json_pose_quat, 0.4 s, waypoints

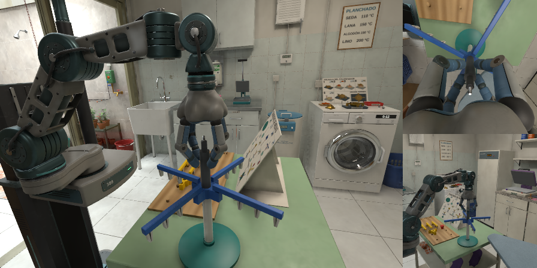R 554 -104 274, -1 0 -100, 78 -63 0, 31, tips 0 -25 157, 25 0 157, 0 25 158, -26 0 157. Base. Camera 676 -520 471, -28 91 -30, 96 28 -5
{"arm": {"position": [0.554, -0.104, 0.274], "rotation": [0.001, -0.902, -0.432, 0.003], "gripper": 0.031, "thumb": [0.000, -0.025, 0.157], "index": [0.025, 0.000, 0.157], "middle": [0.000, 0.025, 0.158], "ring": [-0.026, 0.000, 0.157]}, "base": [0.000, 0.000, 0.000]}

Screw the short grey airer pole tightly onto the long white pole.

{"arm": {"position": [0.555, -0.104, 0.274], "rotation": [0.001, -0.869, -0.495, 0.002], "gripper": 0.004, "thumb": [0.000, -0.007, 0.150], "index": [0.001, 0.000, 0.145], "middle": [0.000, 0.000, 0.146], "ring": [-0.001, 0.000, 0.146]}}
